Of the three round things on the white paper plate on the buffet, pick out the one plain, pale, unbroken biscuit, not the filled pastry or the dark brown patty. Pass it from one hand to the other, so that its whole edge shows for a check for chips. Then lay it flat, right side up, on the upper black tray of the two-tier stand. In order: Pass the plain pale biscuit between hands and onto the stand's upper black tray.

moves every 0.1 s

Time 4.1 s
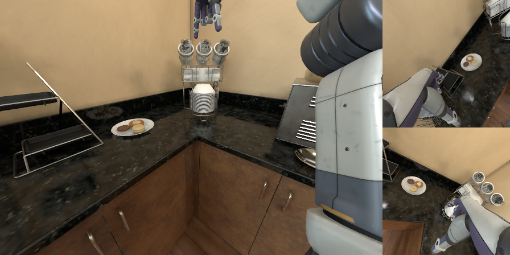C526 R512478366500600500453500589072t515488623i515605624m506543574r490540566l478539560e559490303 L425470311500600500547500411072t515512623i516395624m506457574r490460566l478461560e433483235 E472526

hold
hold
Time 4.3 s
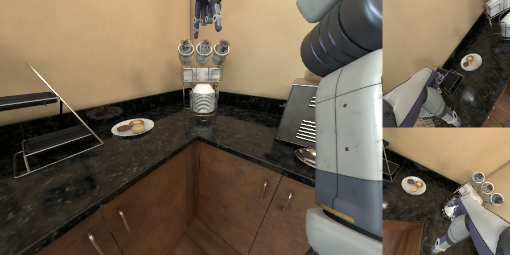C526 R512478366500600500453500589072t515488623i515605624m506543574r490540566l478539560e559490303 L425470311500600500547500411072t515512623i516395624m506457574r490460566l478461560e433483235 E472526

hold
hold
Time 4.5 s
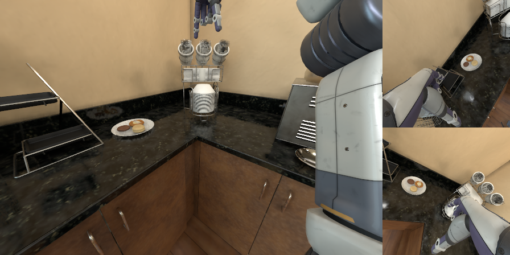C526 R512478366500600500453500589072t515488623i515605624m506543574r490540566l478539560e559490303 L425470311500600500547500411072t515512623i516395624m506457574r490460566l478461560e433483235 E472526

E512497
E537492
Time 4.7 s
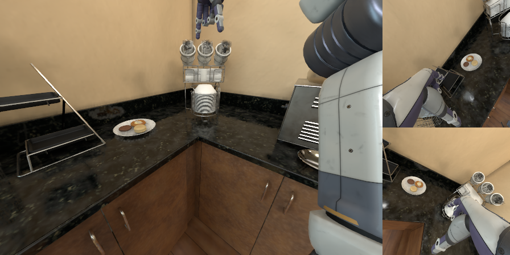C526 R515478366500600500456500590072t515488623i515605624m506543574r490540566l478539560e561490302 L427470313500600500544500410072t515512623i516395624m506457574r490460566l478461560e433483237 E474526

E571484
E600478
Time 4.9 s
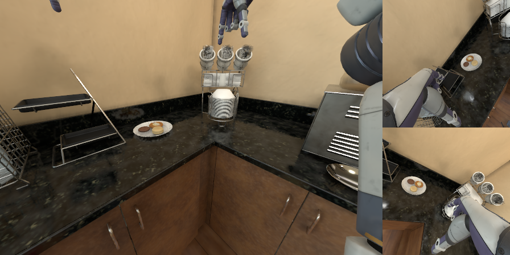C524 R530479363500600500466500594072t515488623i515605624m506543574r490540566l478539560e568491295 L437471320500600500534500406072t515512623i516395624m506457574r490460566l478461560e435484244 E480525

E616474
E615475
